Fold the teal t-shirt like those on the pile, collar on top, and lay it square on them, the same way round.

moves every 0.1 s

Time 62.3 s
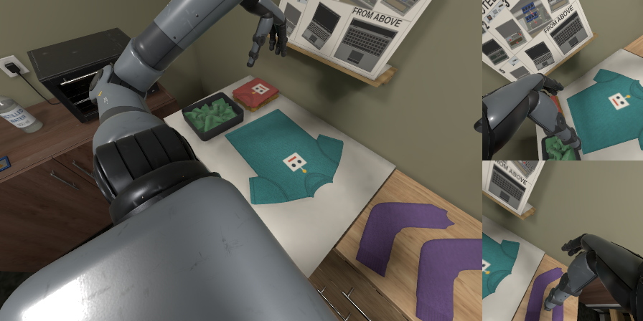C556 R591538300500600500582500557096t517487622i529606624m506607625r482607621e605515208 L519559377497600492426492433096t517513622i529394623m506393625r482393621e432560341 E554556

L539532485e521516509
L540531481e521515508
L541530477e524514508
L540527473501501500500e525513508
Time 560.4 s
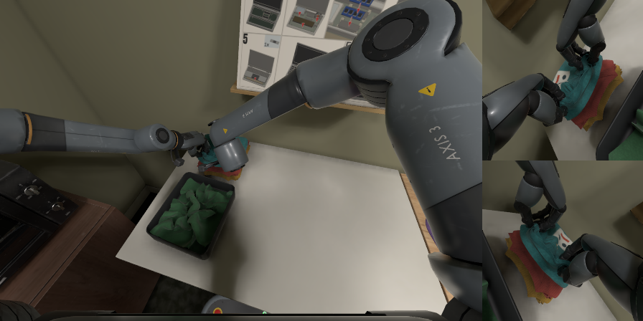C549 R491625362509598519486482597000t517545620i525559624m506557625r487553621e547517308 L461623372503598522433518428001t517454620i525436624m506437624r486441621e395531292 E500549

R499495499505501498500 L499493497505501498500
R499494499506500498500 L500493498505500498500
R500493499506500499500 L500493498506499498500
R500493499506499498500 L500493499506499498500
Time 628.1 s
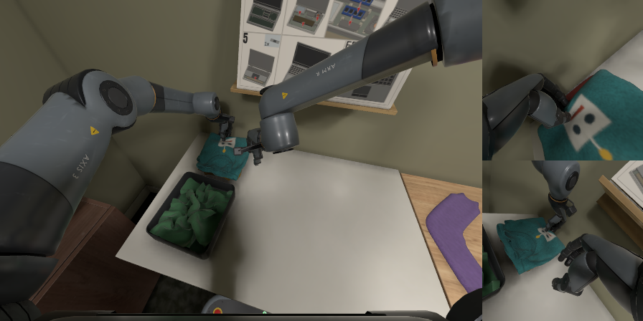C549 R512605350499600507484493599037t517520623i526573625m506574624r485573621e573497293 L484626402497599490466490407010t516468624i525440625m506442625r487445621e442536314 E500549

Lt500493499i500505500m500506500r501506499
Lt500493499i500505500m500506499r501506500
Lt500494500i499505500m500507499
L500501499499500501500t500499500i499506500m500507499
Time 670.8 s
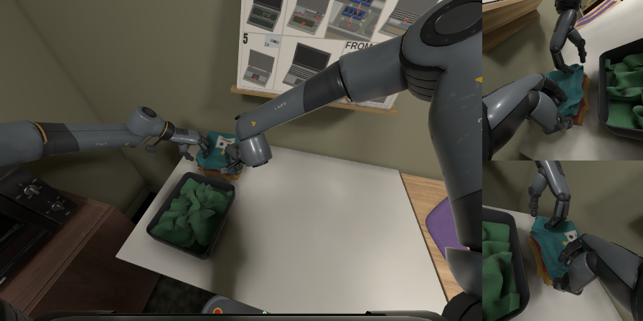C549 R494626355497600506461493592035t517521623i526572624m506572625r485572621e561514306 L459623369513599503405514473034t517478623i526428624m506428624r485428621e394542293 E500549

hold
hold
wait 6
R500497500e498496498 L500496500
R500494500e498493497 L500491500
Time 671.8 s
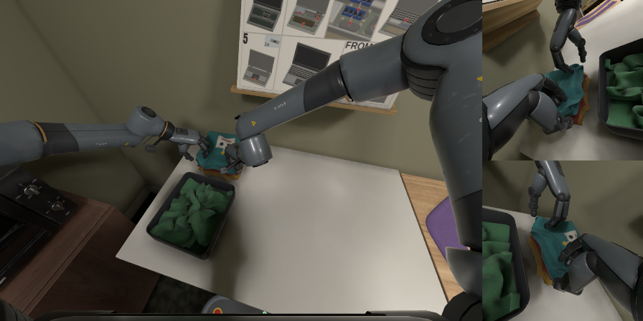C549 R494625354497600506461493592035t517521623i526572624m506572625r485572621e561513306 L458622369513599503405514473034t517478623i526428624m506428624r485428621e394542293 E500549

R500491499 L500488499
R500490499 L500488499
R501489500 L500487500
R501489500 L500486500
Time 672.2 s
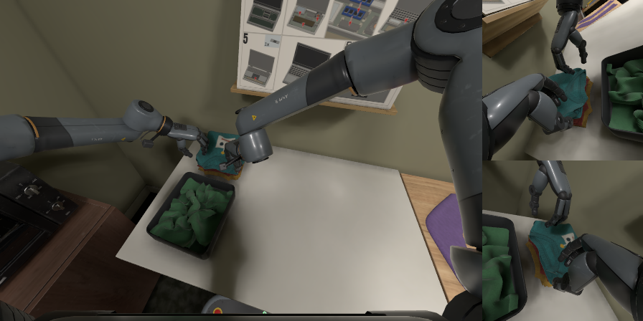C549 R494621354497600506461493592035t517521623i526572624m506572625r485572621e561510305 L458617369513599504405514473034t517478623i526428624m506428624r485428621e393539292 E500549

R500489500 L500487500500498501500
R500489500 L500488500500496501500
R501488500500502500500 L499488501499494501500
R502489499500504500500 L499488502499492501500
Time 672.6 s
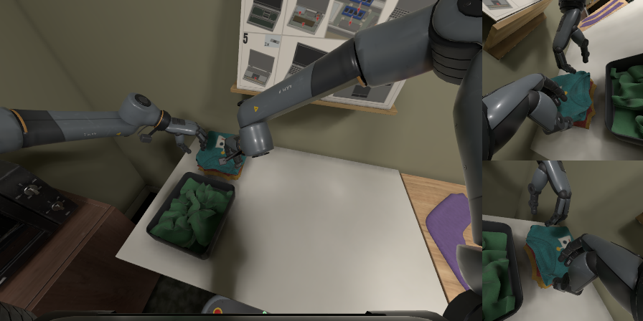C549 R495616354497600506462493592035t517521623i526572624m506572625r485572621e562506303 L458611369512599504406512467034t517478623i526428624m506428624r485428621e392535290 E500549

R503490498500505500500 L498488503499491502500
R505490498500505500500 L497488504499491502500
R508490498500505500500 L496488505499492502500
R510490497500505500500 L496489505499492502500
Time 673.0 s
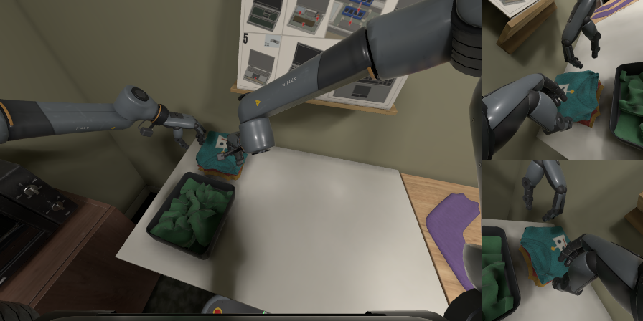C549 R497612354498600507469493595035t517521623i526572624m506572625r485572621e563503301 L457606371509600504411510455034t517478623i526428624m506428624r485428621e392530289 E500549

R512491497500504500500 L496490506499492502500
R513493497500504500500 L495491507499492502500
R513493496500505500500 L495493507499492502500
R514493496500505500500 L495494507500492502500
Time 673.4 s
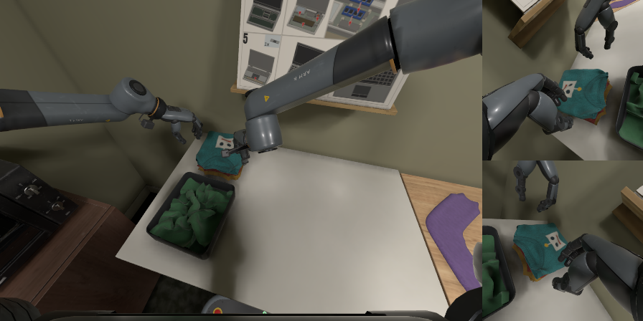C549 R502608352498600507476493597035t517521623i526572624m506572625r485572621e567500298 L455602374506600503417507445034t517478623i526428624m506428624r485428621e393526289 E500549

R514495496500504500500e507493493 L494495507500493502500
R514496496500504500500 L494495507499493501500
R513496497500503500500 L494498507499494501500
R512497497500503500500 L495498507500495501500
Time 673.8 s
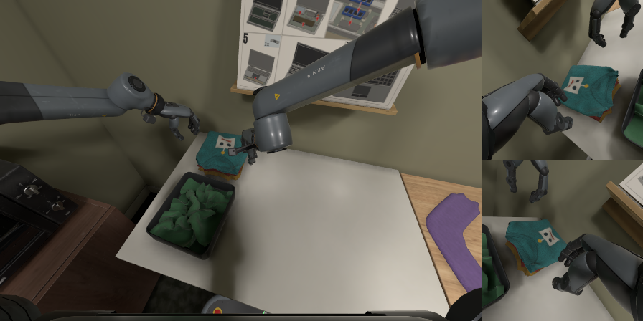C549 R508606351498600507481493598035t517521623i526572624m506572625r485572621e571498295 L452600377504600503423505436034t517478623i526428624m506428624r485428621e394523289 E500549

R511498497500503500500 L496499505500495501500
R509499498 L497499504500496501500
R505499498499501499500 L498499502
hold
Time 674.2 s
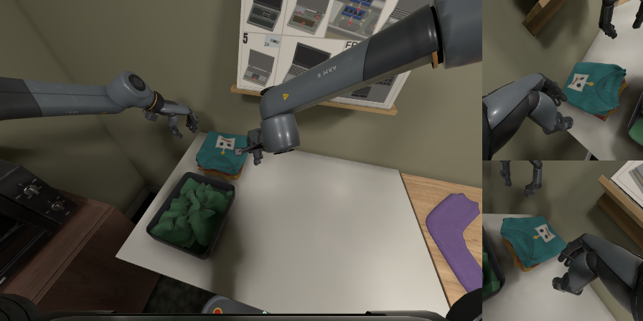C549 R512605350499600507484493599035t517521623i526572624m506572625r485572621e573497293 L451600379503600503427504432034t517478623i526428624m506428624r485428621e395522289 E500549

R499500500500500500500
hold
R500500500 L500500500
Rt500497500i500503500m500503499r500504500 Lt500504500i500497500m500497500r500497500
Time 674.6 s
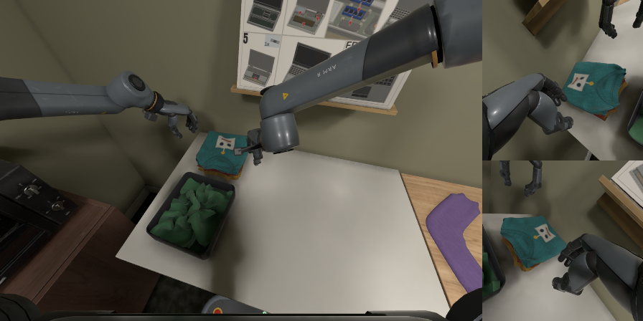C549 R512605350499600507484493599035t517521623i526572624m506572625r485572621e573497293 L450600379503600503427504432035t517479623i526428624m506428624r485428621e395522289 E500549

R502499498t500491500i501509500m500509499r499509500 L500499498t500509500i501491500m500491500r499491500
R504498495t500486500i501514500m500514500r499514500 L498497497499499500500t500514500i501486500m500486500r499486500
R505496493t500483500i502516500m500517500r499516500 L497496495t500517500i502483500m500483500r499484500
R506496492500501500500t500482500i502516500m500517500r498517500 L497495494500499500500t500518500i502483500m500483500r499484500
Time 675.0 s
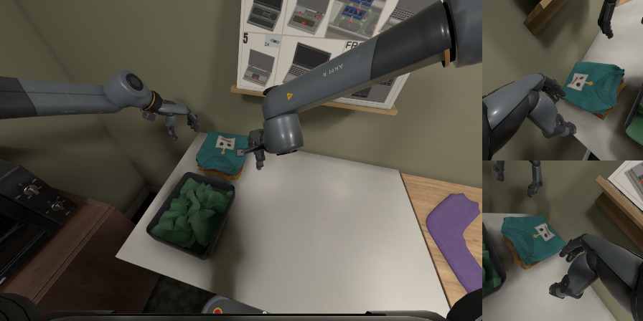C549 R513604348498600507485493599067t517505624i527589625m506589625r484589621e575496292 L450599377503600502427503431068t517495624i527411625m506411625r484411621e394521288 E500549

R508495490i501511500 L497494493t500512500i501489500r499489500
R509495489 L496493493500498500500
R510494488 L495493492
R511494487500501500500e515498490 L495492491500498500500r500499500
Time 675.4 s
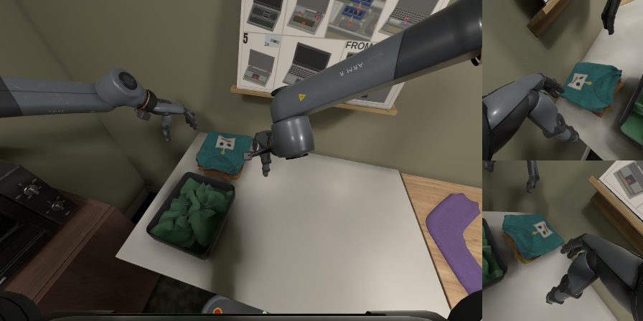C549 R517602343499600507485493599085t516496623i528597625m506597624r483597621e579494288 L448596374503600502429503430085t517504624i528403625m506403624r483403621e392519285 E500549

R511494486e521502490 L495492491500498500500
R511494486500501500500e520502489 L494492491500498500500
R512493486e517500487 L494492491500498501500
R512493486499501499500e520502486 L494491490500498501500
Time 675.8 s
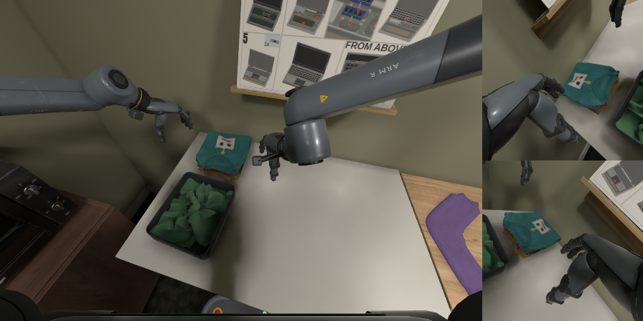C549 R522599337499600507487493599085t516496623i528597625m506597624r483598621e587495283 L445593370502600503431503428085t517504624i528403625m506403624r483403621e390516280 E500549

R511493485e523506487 L494491490500498500500e492500488
R512493486500501500500 L494492490e491502487
R511494487 L494492491499498500500e493501489
R510495487 L495492492
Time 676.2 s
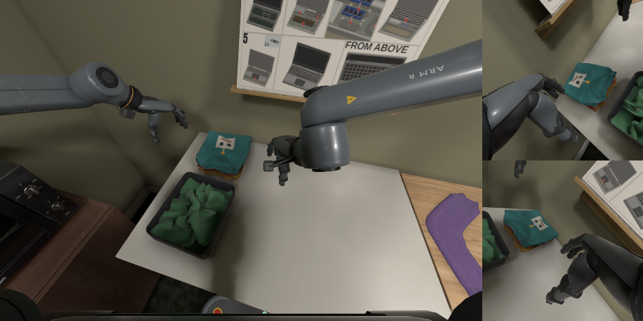C549 R527596331499600507488493599085t516496623i528597625m506597624r483598621e596496277 L442589366502600502433503426085t517504624i528403625m506403624r483403621e387516275 E500549

R510494487500501500500e518506485 L495493492500498500500
R509495488e520511487 L495493492
R509495490e517510487 L496494493500499500500
R508496492e512506488 L496495495
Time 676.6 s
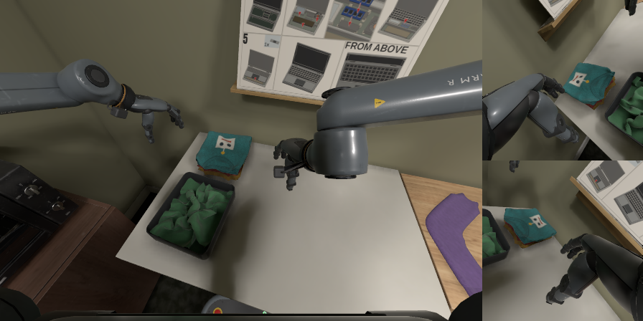C549 R531594326499600507489492599085t516496623i528597625m506597624r483598621e604500270 L440586363502600503435504424085t517504624i528403625m506403624r483403621e384516270 E500549

R506497493499501500500e508503490 L497496496500499500500
R504497495e505502492 L498497496500499500500
Re503501496
L499499499
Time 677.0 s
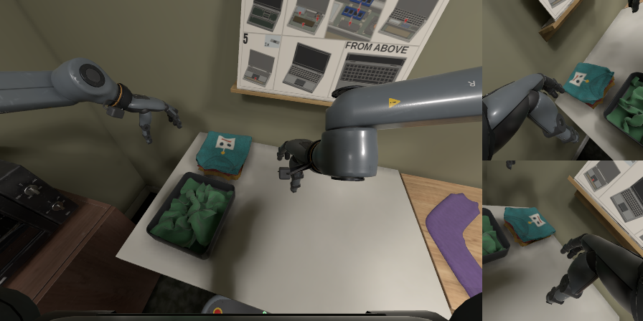C549 R532593324499600507490493599085t517496623i528597625m506597624r483598621e607501267 L440585362502600503435504424085t517504624i528403625m506403624r483403621e384516268 E500549

hold
hold
R500500499
R500500499
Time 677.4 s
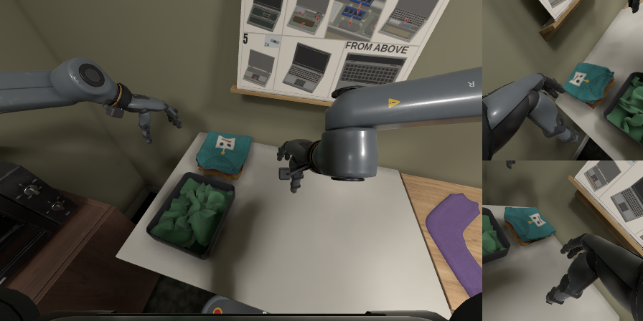C549 R532593324499600507490493599085t517496623i528597625m506597624r483598621e607501267 L440585362502600503435503424085t517504624i528403625m506403624r483403621e384515268 E500549

hold
hold
hold
hold
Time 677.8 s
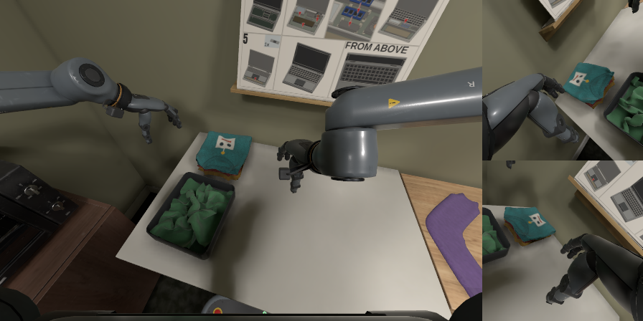C549 R532593324499600507490493599085t517496623i528597625m506597624r483598621e607501267 L440585362502600503435503424085t517504624i528403625m506403624r483403621e384515268 E500549

hold
hold
hold
hold
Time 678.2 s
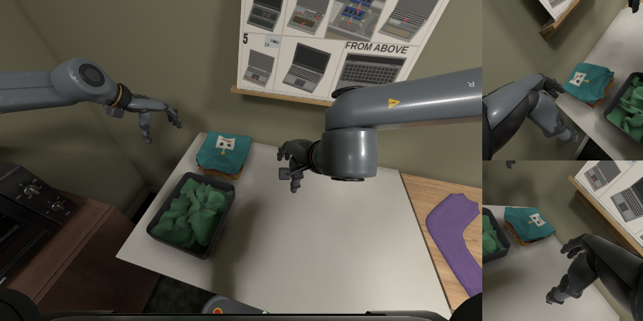C549 R532593324499600507490493599085t517496623i528597625m506597624r483598621e607501267 L440585362502600503435503424085t517504624i528403625m506403624r483403621e384515268 E500549

done
